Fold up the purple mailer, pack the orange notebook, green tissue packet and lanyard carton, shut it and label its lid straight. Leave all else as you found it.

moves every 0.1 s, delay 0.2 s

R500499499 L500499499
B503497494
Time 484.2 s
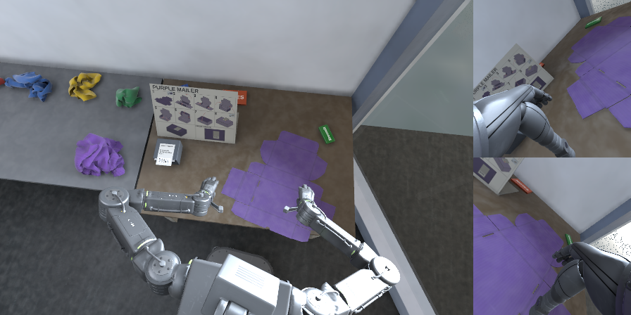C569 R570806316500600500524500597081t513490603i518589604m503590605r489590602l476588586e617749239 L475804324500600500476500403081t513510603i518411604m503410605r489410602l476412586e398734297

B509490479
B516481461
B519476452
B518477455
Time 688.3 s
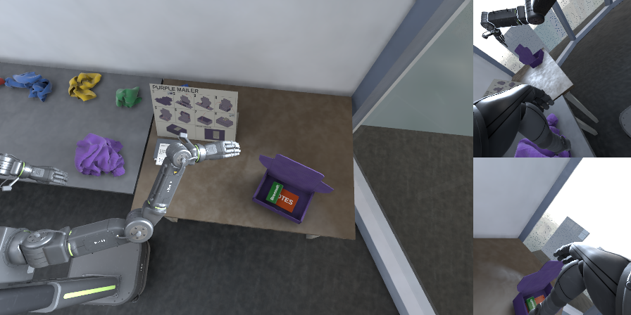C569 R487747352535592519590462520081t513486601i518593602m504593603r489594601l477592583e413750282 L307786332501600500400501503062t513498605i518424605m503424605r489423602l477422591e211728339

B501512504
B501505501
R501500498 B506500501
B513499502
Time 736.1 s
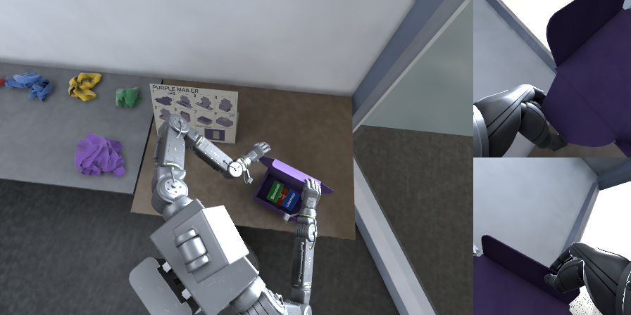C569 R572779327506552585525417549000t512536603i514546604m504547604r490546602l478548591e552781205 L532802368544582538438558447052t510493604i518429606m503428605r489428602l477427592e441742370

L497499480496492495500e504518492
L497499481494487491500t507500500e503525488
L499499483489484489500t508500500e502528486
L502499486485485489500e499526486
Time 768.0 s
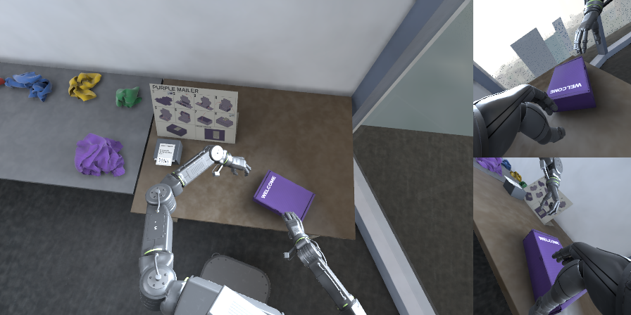C569 R556814287494598520473479594081t513489603i518588605m503590605r490590602l476587586e603763194 L505810346513598483401513498029t513482605i520440606m505440605r492466555l482467550e433748303

hold
hold
L500498497
hold
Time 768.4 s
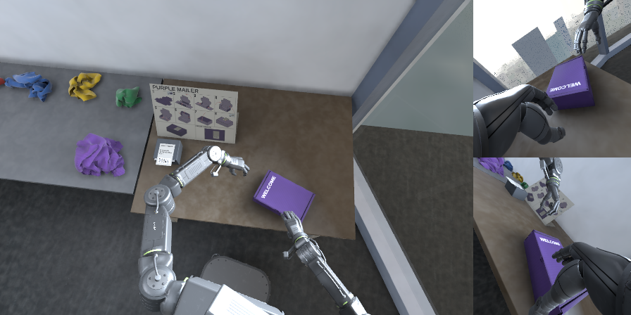C569 R555814288494598520473480594081t513489603i518588605m503590605r490590602l476587586e604763195 L504811347514598483401513498029t513482605i520440606m505440605r492466555l482467550e432748301

hold
hold
hold
hold
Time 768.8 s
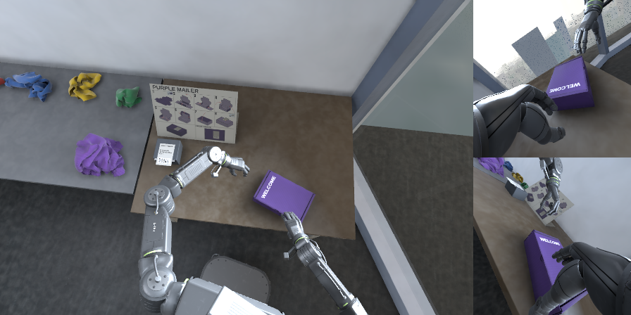C569 R555814288494598520473479594081t513489603i518588605m503590605r490590602l476587586e604763194 L505811346513598483401513498029t513482605i520440606m505440605r492466555l482467550e432748301

hold
L489500496505505503500
L477502494510510506500
L461504491514514509500
L449505489515516509500
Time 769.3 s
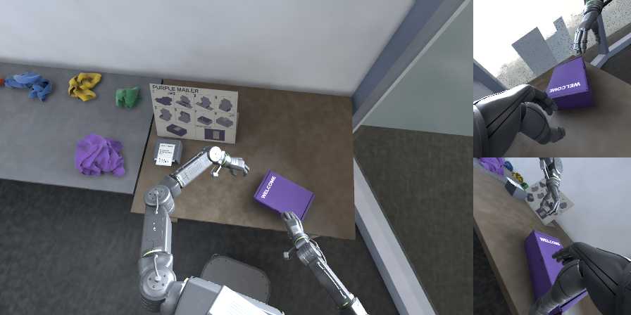C569 R555814288494598520473479594081t513489603i518588605m503590605r490590602l476587586e604763194 L504811346513598483401513498029t513482605i520440606m505440605r492466555l482467550e432747301

L441506488516517510500
L436506488516517510500
L436507489516517510500e457485485
L437506489516517511500
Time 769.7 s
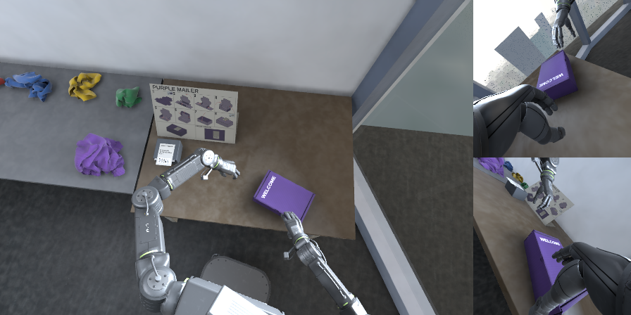C569 R555814288494598520473479594081t513489603i518588605m503590605r490590602l476587586e604763194 L493812345504600496401504513029t513482605i520440606m505440605r492466555l482467550e421745299

L440506490516517511500
L443506491516516511500
L446506492516516511500
L449506493516516512500
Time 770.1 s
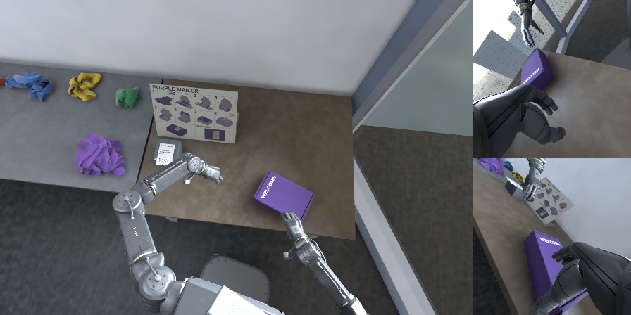C569 R555814288494598520473479594081t513489603i518588605m503590605r490590602l476587586e604763194 L471815342493598516406488532029t513482605i520440606m505440605r492466555l482467550e407740294

L452505493516516512500
L455505494516516512500
L457505495515516512500
L459505496515517512500
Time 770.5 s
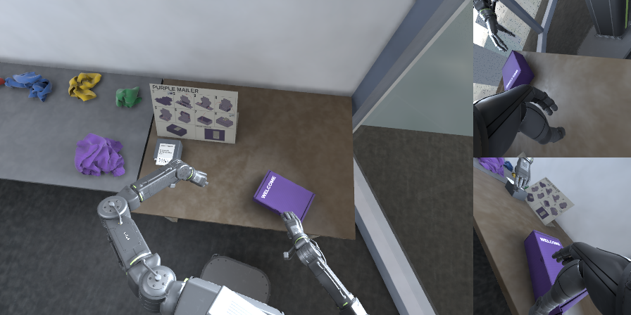C569 R555814288494598520473479594081t513489603i518588605m503590605r490590602l476587586e604763195 L454816341486593535415470544029t513482605i520440606m505440605r492466555l482467550e397737289

L462505497515517513500
L464504498515516513500
L466504498515516513500
L467504499516516512500
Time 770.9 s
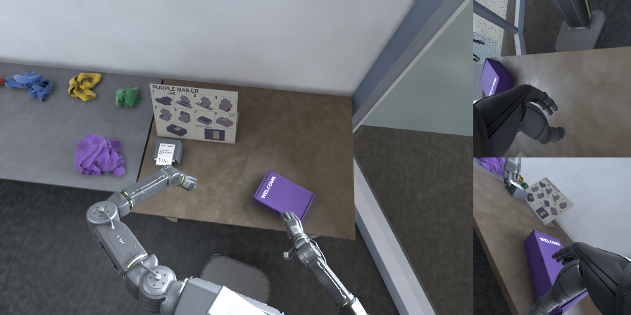C569 R555814288494598520473479594081t513489603i518588605m503590605r490590602l476587586e604763195 L441818341482583553428453551029t513482605i520440606m505440605r492466555l482467550e391734283

L468504499515516512500
L469505500515517512500
L471504501515517513500
L473505502515517513500
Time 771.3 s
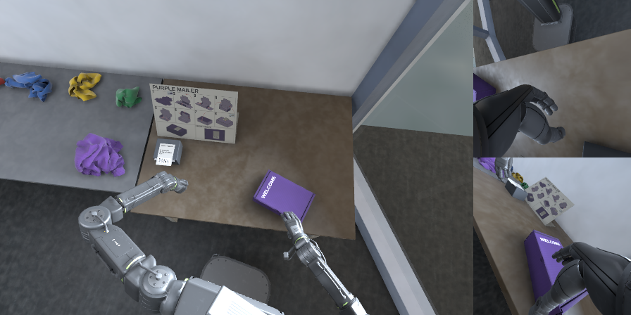C569 R555814288494598520473479594081t513489603i518588605m503590605r490590602l476587586e604763195 L431819341482572567443437553029t513482605i520440606m505440605r492466555l482467550e386731279

L474504503515516513500
L475504503515516513500
L476504505515516513500
L478504506515517512500
